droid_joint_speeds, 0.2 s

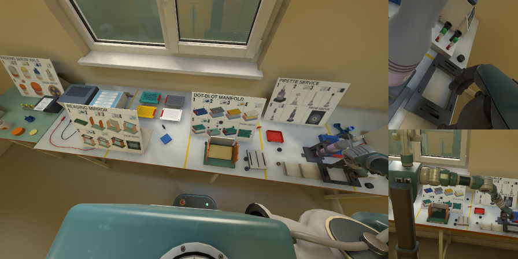R joints 51 78 -101 59 -122 43 -72, 332 -730 126, 0 0 -100, -8 -100 0, 58, tips 15 11 124, 24 83 125, 6 83 126, -10 40 66, -21 39 60. Torso joints 881. Base. Head 4 60. Camera 118 -3 805, 50 4 -87, 7 -100 -1

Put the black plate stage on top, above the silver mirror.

[-0.28, -0.41, -0.06, -0.65, 0.24, -0.36, -0.16, 0.39, 0.000, 0.000, 0.000, 0.000, 0.000, 0.000, 0.000, 0.000, 0.000, 0.000, 0.000, 0.000, 0.000, 0.000, 0.000, 0.001, 0.000, 0.000, 0.00, 0.00, 0.00]
